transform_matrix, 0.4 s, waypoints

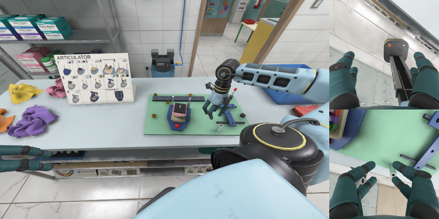R 283 -441 122, -13 2 -99, -20 -98 0, 32, tips 19 -24 131, 19 24 131, -19 24 131, -19 -24 131. L 350 216 275, 0 0 -100, 0 -100 0, 112, tips 19 66 131, 19 -66 131, -19 -66 131, -19 66 131. Base. Head -33 50. Camera 117 -43 573, 54 -35 -76, -55 -84 0
right matrix: 0.972 -0.197 -0.129 0.283 -0.196 -0.980 0.024 -0.441 -0.131 0.002 -0.991 0.122; gripper: 0.032; thumb: 0.019 -0.024 0.131; index: 0.019 0.024 0.131; middle: -0.019 0.024 0.131; ring: -0.019 -0.024 0.131
left matrix: 1.000 0.001 -0.004 0.350 0.001 -1.000 -0.001 0.216 -0.004 0.001 -1.000 0.275; gripper: 0.112; thumb: 0.019 0.066 0.131; index: 0.019 -0.066 0.131; middle: -0.019 -0.066 0.131; ring: -0.019 0.066 0.131
base: 0.000 0.000 0.000
head: -0.580 0.868

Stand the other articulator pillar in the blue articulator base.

right matrix: 0.624 -0.776 -0.091 0.220 -0.768 -0.630 0.110 -0.444 -0.143 0.002 -0.990 0.100
left matrix: 1.000 0.001 -0.003 0.350 0.001 -1.000 -0.001 0.216 -0.003 0.001 -1.000 0.275
